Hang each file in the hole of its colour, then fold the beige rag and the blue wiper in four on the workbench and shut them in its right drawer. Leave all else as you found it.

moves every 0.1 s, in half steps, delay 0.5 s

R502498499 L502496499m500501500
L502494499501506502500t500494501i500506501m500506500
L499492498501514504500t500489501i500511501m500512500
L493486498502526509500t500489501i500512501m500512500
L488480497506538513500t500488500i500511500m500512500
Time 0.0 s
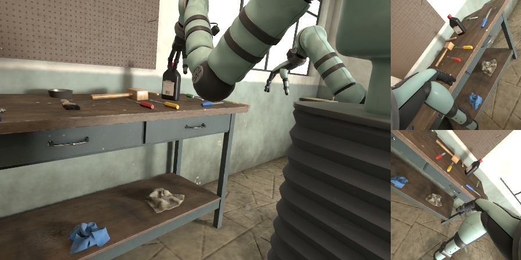C513 R578514488500600500453500588081t513490603i518589604m503590605e631518432 L490504467500600500547500412081t513510603i518411604m503410605e514506392

L485476497505548516500t500491500
L482474497507552518500t500488500i500507500m500504500
R504496499 L482474497507554518500t500498500i500501500m500502500
L483474498505554516500t500498500i500501500
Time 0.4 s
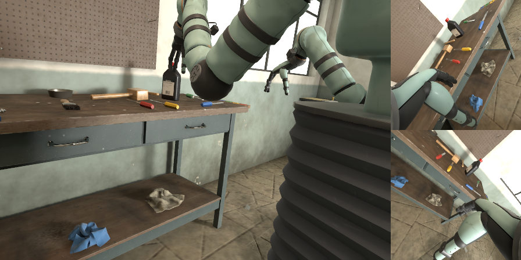C513 R578514488500600500453500588081t513490603i518589604m503590605e631518432 L489503468497600501537502407068t513501605i518421606m503421605e511505391

L483474498507554518500t501483498i500512499m500508499e476480496
L482474497507554518500t500499500i500502500m500503500e479480499
L482474497505554519500t500491499i500506500m500505500e476476501
L482474497505554519500t499508500i500496500m500499500e475474504
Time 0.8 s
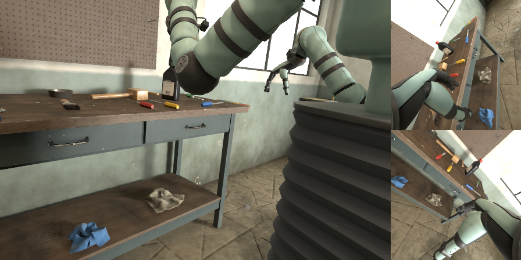C513 R578514488500600500453500588081t513490603i518589604m503590605e631518432 L484498467486599509499509400049t513490605i518429606m504428605e503502386

L482474497505554519500m500499500e478470507
L482474497507554518500e479468509
L482474497507552518500e479466512
L482476497505550516500e480466513
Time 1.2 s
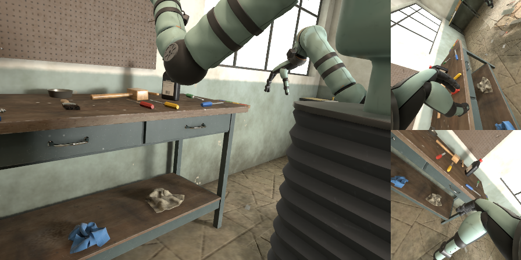C513 R578514488500600500453500588081t513490603i518589604m503590605e631518432 L479493467478595521457510410038t513484604i518434605m504432605e497497385

L488478497504540515500e486468514
L492484496503528510500e490478510
L496490498502516506500
hold
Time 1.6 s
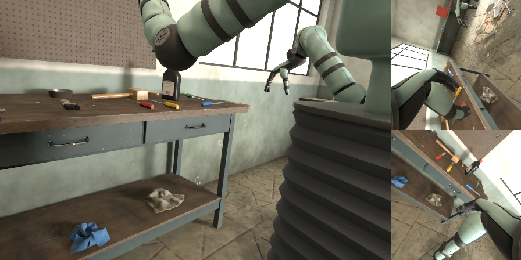C513 R578514488500600500453500588081t513490603i518589604m503590605e631518432 L474488467477591535424505435045t512490604i518432605m504432605e492490387

hold
hold
L504496499
hold
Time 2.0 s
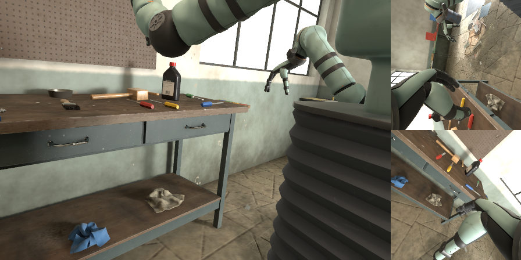C513 R578514488500600500453500588081t513490603i518589604m503590605e631518432 L472485467479588542411501455046t512490604i518432605m504431605e490485389

L506494498
hold
L506494498
hold
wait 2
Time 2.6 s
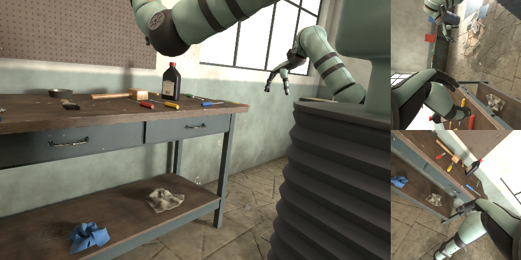C513 R578514488500600500453500588081t513490603i518589604m503590605e631518432 L472485467479588542411500455046t512490604i518432605m504431605e490484389

R498494501501498502500
R485484504505494503500e509494524
R465466505511486507500e518488552
R448448505514478512500e525476583
R437440504517470512500e533458609
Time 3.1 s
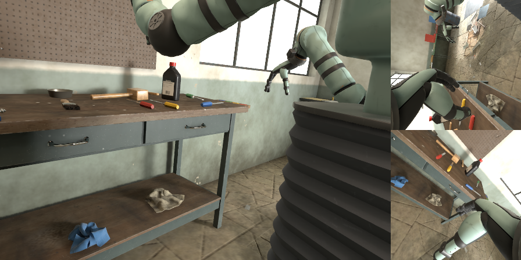C513 R578514488500600500453500588081t513490603i518589604m503590605e631518432 L472484467479588542411500455046t512490604i518432605m504431605e490484389

R439438500515466509500e542434630
R454444500508468504500e548408638
R476456509502476499500e554382636
R503462520497486492500e559364619
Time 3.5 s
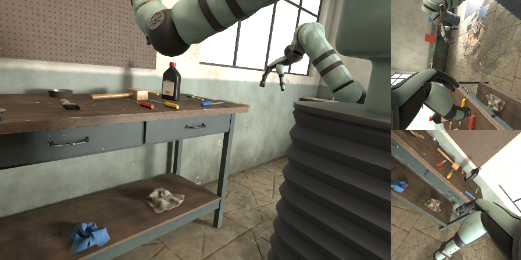C513 R570507490495600507444492583081t513490603i518589604m503590605e634515442 L472484467479588542411500455046t512490604i518432605m504431605e490484389

R527466534490498490500e562354597
R545464544485510491500e562356571
R556462548484520492500e557370546
R553460545486522496500e548394525
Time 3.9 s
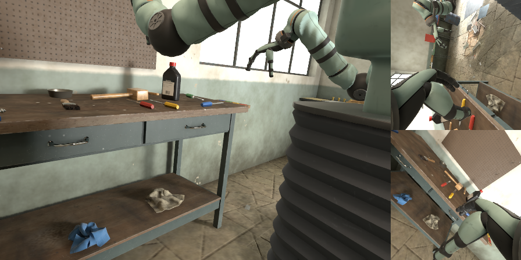C513 R559496491491599513428484567081t513490603i518589604m503590605e643496471 L472484467479588542411500455046t512490604i518432605m504431605e490484389

R542466533490518497500e537426511
R527478517494512499500e521458504
R512490506
hold
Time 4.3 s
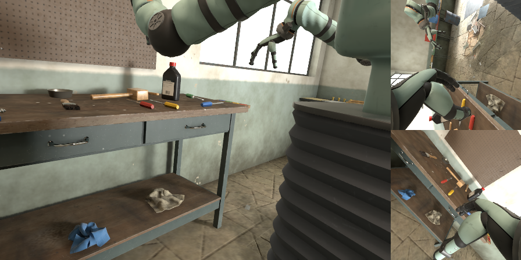C513 R568490499499600505431496573081t513490603i518589604m503590605e656466487 L472484467479588542411500455046t512490604i518432605m504431605e490485389

hold
hold
hold
hold
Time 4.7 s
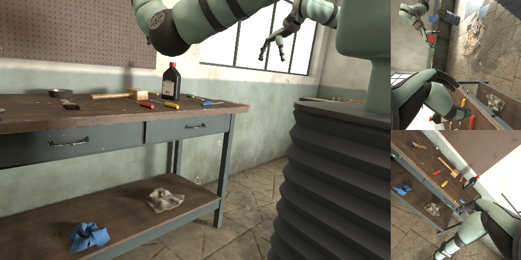C513 R574485504500600500439500579081t513490603i518589604m503590605e662455489 L472484467479588542411500455046t512490604i518432605m504431605e490484389

R503496498
R505494496
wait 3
B501499500
B505496502
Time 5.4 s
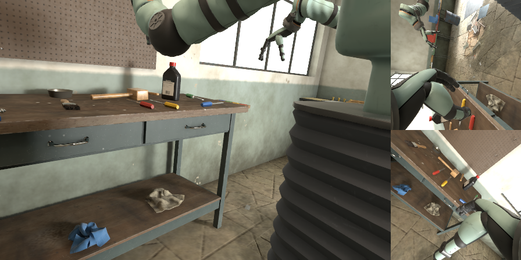C513 R574485504500600500438500579081t513490603i518589604m503590605e662455489 L472484467479588542411500455046t512490604i518432605m504431605e490484389

B511491504
B517486506
B523482509
B528478511
B534474513
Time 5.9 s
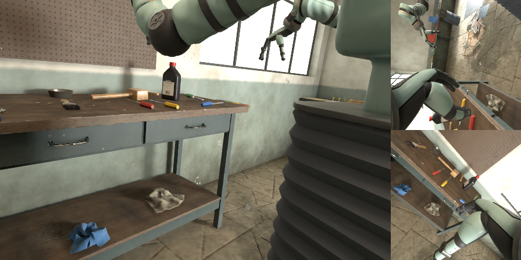C513 R574485504500600500438500579081t513490603i518589604m503590605e662455490 L472484467479588542411500455046t512490604i518432605m504431605e490484390

B539470514
B542466516
B545462518
B548460518
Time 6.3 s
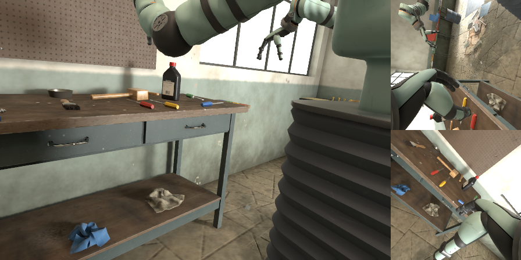C513 R572485514500600500437500577081t513490603i518589604m503590605e662455503 L472484475478588542412500453046t512490604i518432605m504431605e492484399

B551460519
B554459520
B555457521
B555457520
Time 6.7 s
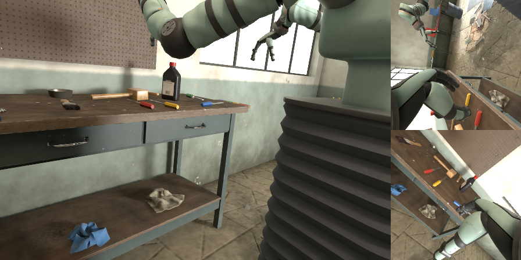C513 R570484534500600501433500574081t513490603i518589604m503590605e660455529 L472484490476588541414500449046t512490604i518432605m504431605e495485417

R496498495 B555457520
L485504497499500498500 B554458520
L488504494 B553459520
R502494493500500500500 B551461520
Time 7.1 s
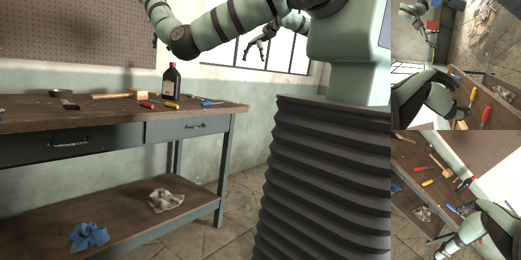C513 R566485562500600500429500570081t513490603i518589604m503590605e655455562 L470484512473588539417500444046t512490604i518432605m504431605e498484439

B548462518
R519496505 B543464516
B539468515
B535472513
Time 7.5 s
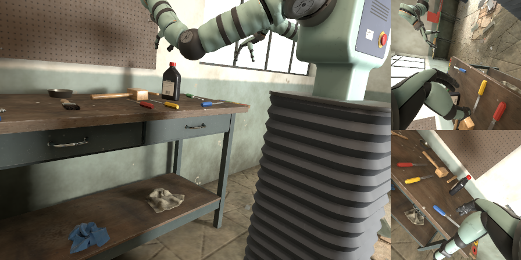C513 R559485590500600500425500566081t513490603i518589604m503590605e647455595 L466485534471589537421500439046t512490604i518432605m504431605e499484463

B531476511
B525480510
B520485508
B514489505
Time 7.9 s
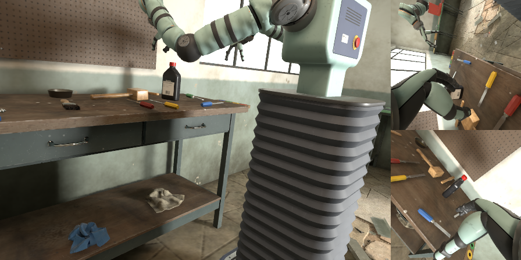C513 R554485613500600500421500561081t513490603i518589604m503590605e641455622 L464484552469588535425499434046t512490604i518432605m504431605e499484482

B508494503
hold
hold
hold
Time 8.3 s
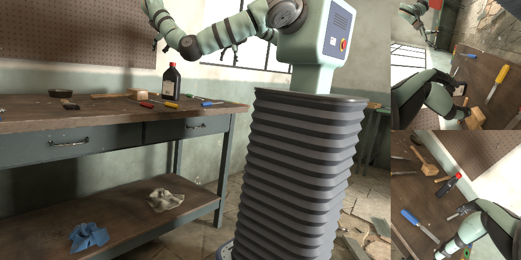C513 R547485625500600500419500559081t513490603i518589604m503590605e636455637 L459485562468588534427500432046t512490604i518432605m504431605e498484494

hold
hold
hold
hold
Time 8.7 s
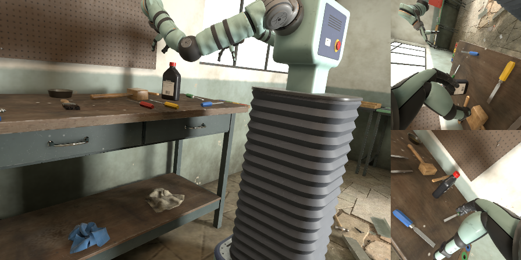C513 R547486632500600499419500558081t513490603i518589604m503590605e635455640 L460484567468589533427499431046t512490604i518432605m504431605e498484495

R503498500
hold
hold
R501498494 L501500494e496500495
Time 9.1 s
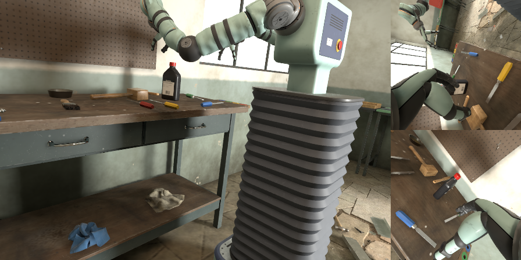C513 R546484629500600500419500558081t513490603i518589604m503590605e635455640 L459484564468588534427500431046t512490604i518432605m504431605e498484495

R499512498e500506503 L500512497e486498476
R499528498e499514506 L499528498e479506461
R500542500e498526507 L499542498e478516459
R500552500e499534508 L499552498e481524464
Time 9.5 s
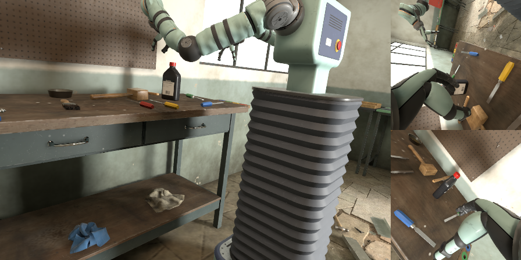C513 R546485630500600500419500558081t513490603i518589604m503590605e635455640 L460484565468588534427500431046t512490604i518432605m504431605e498484495

R499544498e498534507 L500546497e483524472
R502534496e496532508 L500536497e485524481
R502532496e496532508 L502534496e485524484
R503534498e496530508 L502534496e486524486
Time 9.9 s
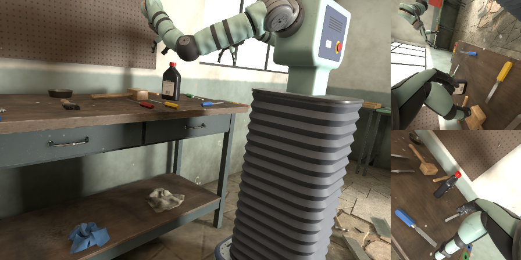C513 R546490629500600500418500558081t513490603i518589604m503590605e635458641 L459489565468588534427499431046t512490604i518432605m504431605e494486488

R502532499e496528508 L500530497e486520486
R500520497e496522508 L503520498e483514485
Re497508505 Le487500487
R502496496
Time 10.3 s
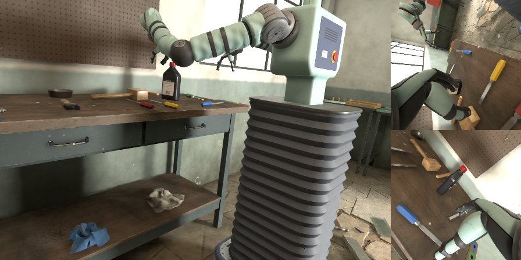C513 R546499630500600500419500558081t513490603i518589604m503590605e635463642 L459499565468588534427500431046t512490604i518432605m504431605e492490483

hold
hold
hold
L489510493
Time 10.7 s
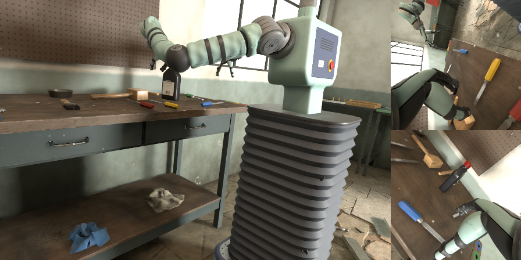C513 R546507630500600500419500558081t513490603i518589604m503590605e634469644 L459507565468588534427500431046t512490604i518432605m504431605e488494478

L476524489
L461542480
L448554473
L442562469
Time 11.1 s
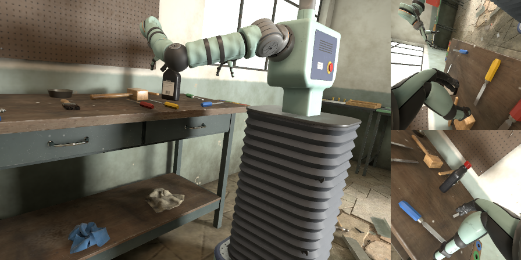C513 R546506629500600500419500558081t513490603i518589604m503590605e635469644 L460506565468588534427500431046t512490604i518432605m504431605e488493478

L444562471
L457546478
L473528486
L488512492
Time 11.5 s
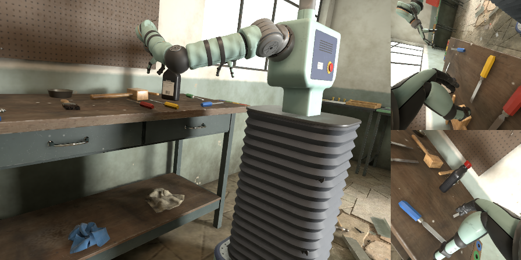C513 R546507630500600500419500558081t513490603i518589604m503590605e634469644 L453513562468588534427500431046t512490604i518432605m504431605e489496478

L498502497
L502498499500500500500
hold
L502500499
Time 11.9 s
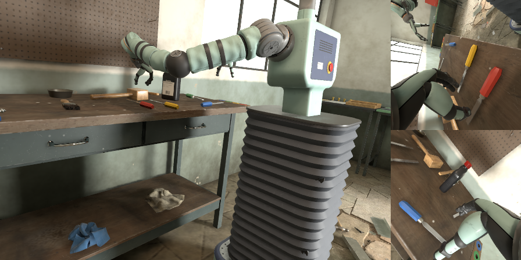C513 R546507629500600500419500558081t513490603i518589604m503590605e634469644 L442525557468588534427500432046t512490604i518432605m504431605e490499481

L510506503
L519518508500498500500
L528534513
L532546515500498500500
L524552511
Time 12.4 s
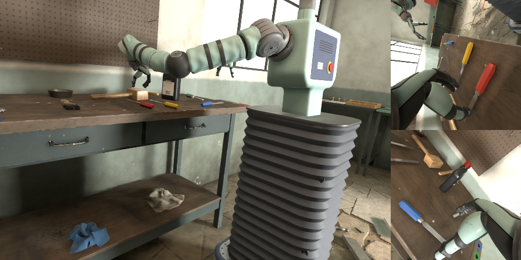C513 R546507629500600500419500558081t513490603i518589604m503590605e634469644 L441526557468588534427500431046t512490604i518432605m504431605e490499481

L515556506
L507552502
L502542499
L500528497
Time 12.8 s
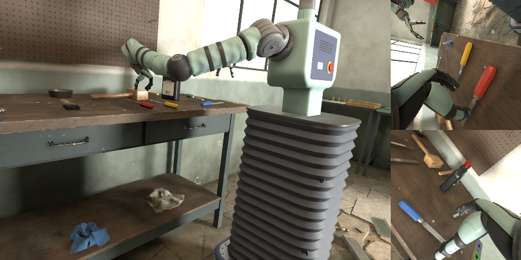C513 R546507629500600500419500558081t513490603i518589604m503590605e634469644 L445532559468588534428500431046t512490604i518432605m504431605e492504480

L502516496501498502500
L503506498
L502500499500500500500
hold
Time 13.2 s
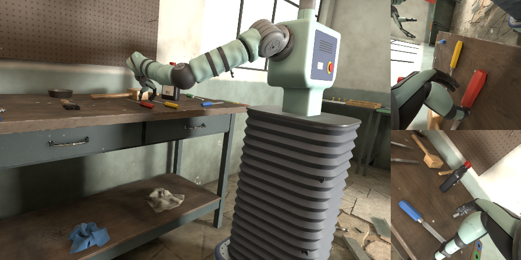C513 R546507630500600500419500558081t513490603i518589604m503590605e634469644 L448544561468589533428500430046t512490604i518432605m504431605e495510482

Lt500494500i500505500m500505500
hold
Li500505500m500505500
Lt500496500i500505500m500505500
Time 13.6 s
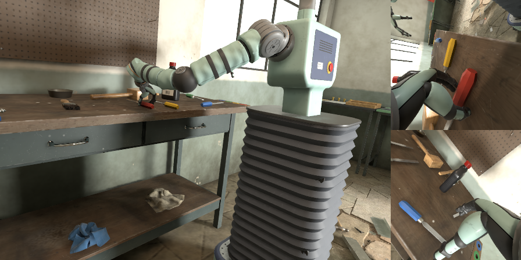C513 R546507629500600500419500558081t513490603i518589604m503590605e634469644 L448548561467588534429500430046t512490604i518432605m504431605e496511481

Lt500496500i500505500m500505500
Li500505500m500505500
Lt500497500i500505500m500505500
Lt500496500i500505500m500505500
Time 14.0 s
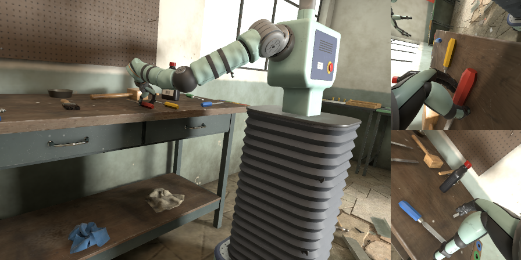C513 R546507630500600500419500558081t513490603i518589604m503590605e634469644 L448548561467588533429500430037t512486604i518436605m504436605e496511482

Li500505500m500505500
Lt500501500i500505500m500505500
Lt501496499i500503499m500501499
Lt501487497i500506498m500502499
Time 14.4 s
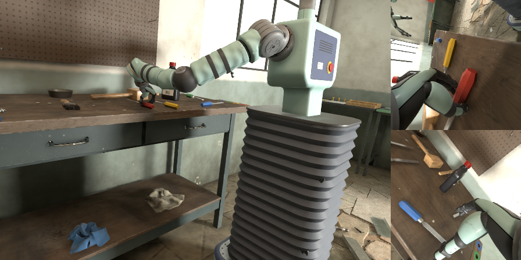C513 R546507629500600500419500558081t513490603i518589604m503590605e634469644 L448548561467588533429500430028t512482604i518441605m504441605e496511482

Lt502479494i499510496m500503498
Lt502479494i499511496m500505498
Lt501486496i499509497
Lt501487497
